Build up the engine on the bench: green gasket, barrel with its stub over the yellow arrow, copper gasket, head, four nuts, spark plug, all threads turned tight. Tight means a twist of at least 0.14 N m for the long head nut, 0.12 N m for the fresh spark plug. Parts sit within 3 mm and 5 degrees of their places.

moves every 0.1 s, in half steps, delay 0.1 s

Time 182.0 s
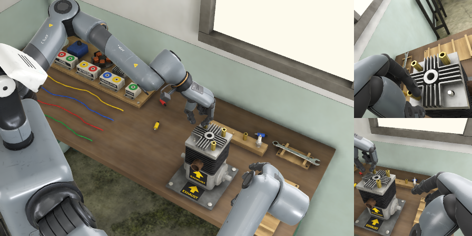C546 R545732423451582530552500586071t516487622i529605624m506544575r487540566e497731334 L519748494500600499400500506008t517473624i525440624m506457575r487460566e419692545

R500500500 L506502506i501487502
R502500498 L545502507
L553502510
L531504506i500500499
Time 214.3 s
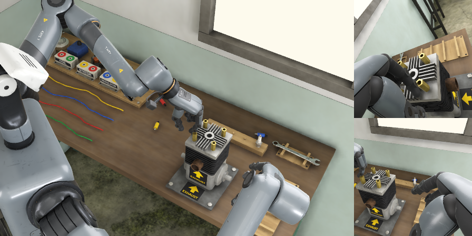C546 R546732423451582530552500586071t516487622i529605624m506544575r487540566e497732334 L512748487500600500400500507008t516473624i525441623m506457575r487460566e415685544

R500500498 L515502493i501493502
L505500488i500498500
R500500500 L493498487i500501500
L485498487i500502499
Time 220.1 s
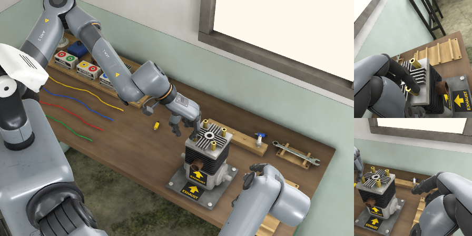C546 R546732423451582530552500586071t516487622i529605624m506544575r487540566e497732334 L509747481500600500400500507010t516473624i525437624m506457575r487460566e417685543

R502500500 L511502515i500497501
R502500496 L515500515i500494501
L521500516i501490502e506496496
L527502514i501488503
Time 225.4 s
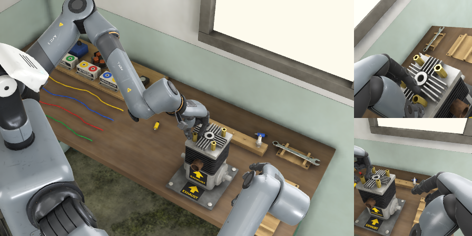C546 R546732423451582530552500586071t516487622i529605624m506544575r487540566e497732334 L516748482500600500419500441005t517469624i525437625m506457575r487460566e434681533

Lt500495500i499505500
Lt500501500i499505500
L500500502500504500500t500498499i500501499
L502500502500522500500t501488496i499510496m500500499r500500499
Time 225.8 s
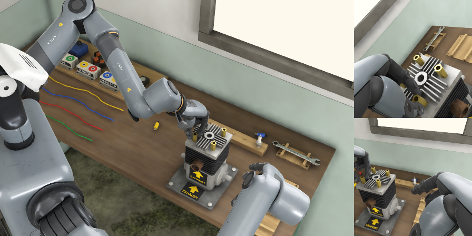C546 R545732423451582530552500586071t516487622i529605624m506544575r487540566e497732334 L516748482500600500419500441002t517467624i525441625m506457575r487460566e434681533

L500500502500542500500t503478492i499518492m500500497r500500497
L500498502500550500500t503474490i498522490
L502500502500552500500t504473489i498524488m500500497r500500497
L502498502500552498500t505472488i498525487m500500497r500500497e469508520
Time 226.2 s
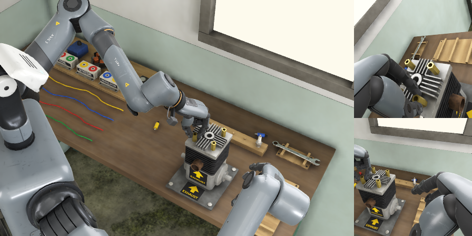C546 R546732423451582530552500586071t516487622i529605624m506544575r487540566e497732334 L516748482499600500405499469000t515465623i524443624m506457572r487460564e429683537

L502498504500548498500m500500497r500500497
L502498504500530500500m500500497r500500497
hold
Li498525487m500500497r500499497
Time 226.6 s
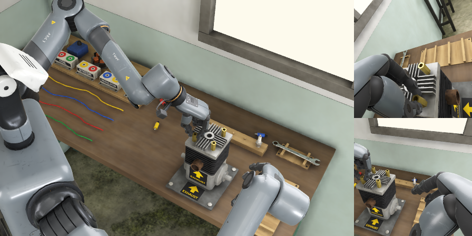C546 R545732423451582530552500586071t516487622i529605624m506544575r487540566e497732334 L516748482500600500400500497000t515465623i524443624m506456568r487460560e424685540

hold
L500498502500502500500t506468485i497529484m500500497
L502498502500516500500t507466483i498531481m500499498r500499499
L502498504500532500500t507465483i497532481m500499498
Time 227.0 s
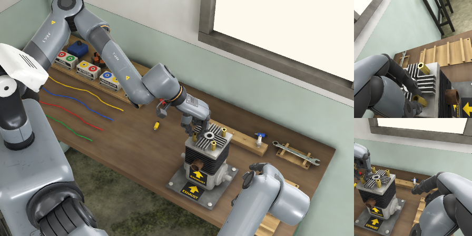C546 R546732423451582530552500586071t516487622i529605624m506544575r487540566e497732334 L516748482500600500400500499000t515464623i524443624m506456565r487459557e424685540

L502498504498538500500m500499499r500499499
L502498504498536500500e490498503
L502498504500522498500
hold
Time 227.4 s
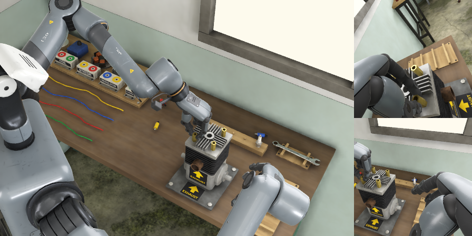C546 R545732423451582530552500586071t516487622i529605624m506544575r487540566e497732334 L516748482500600500403500525000t515464623i524443624m506455564r486457556e421685542

hold
hold
L502498502500522500500
L502498498500542500500
L502498498500530500500
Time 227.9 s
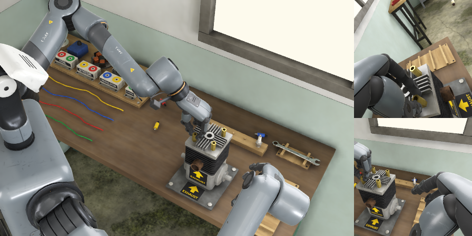C546 R545732423451582530552500586071t516487622i529605624m506544575r487540566e497732334 L516748482500600500405500532000t515464623i524443624m506455564r486457556e421685542

L502498500500512500500t508465482
hold
hold
Lt507470486i498528484
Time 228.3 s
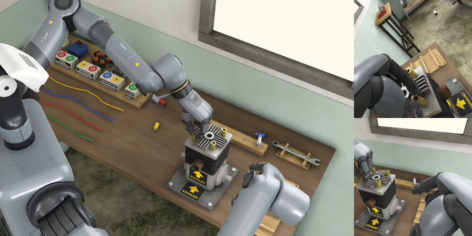C546 R545732423451582530552500586071t516487622i529605624m506544575r487540566e497732334 L517748482500600500411500545000t516465623i524443624m506455564r486457556e421686542

Lt503487496i499513495
Lt499500500i500499500
Lt499501500
Lt500501500i500498500
Lt500501500i500498500
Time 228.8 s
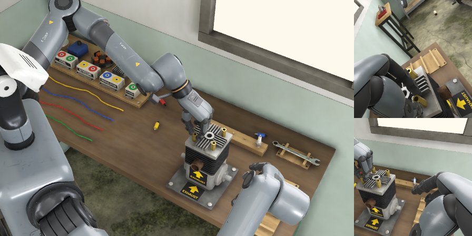C546 R546732423451582530552500586071t516487622i529605624m506544575r487540566e497732334 L517748482500600500411500545002t516467624i525441625m506455564r486457556e421686542

Lt500504499i500496500m500500501r500500501
Lt501506499i501495500m500501505r500501505
Lt501505500m500500506
Lt501502500m500500506r500501505
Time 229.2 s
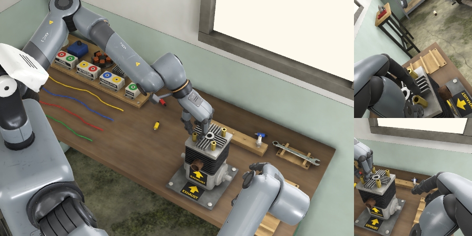C546 R546732423451582530552500586071t516487622i529605624m506544575r487540566e497732334 L517748482500600500411500545008t516471623i525437625m506456565r487458558e421686542

Lm500500506r500501505
Lt500499500r500501505
Lm500500503
L500488500500498500500
